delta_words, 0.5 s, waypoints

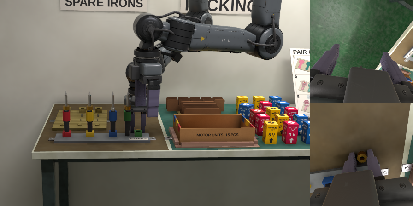R -47 514 1476, 0 100 1, 99 0 10, 27. L -14 322 1113, 0 100 0, -33 0 94, 94. Base. Camera 528, 1 27 96, 100 -3 0

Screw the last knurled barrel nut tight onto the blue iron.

R right 0 close 13 L right 0
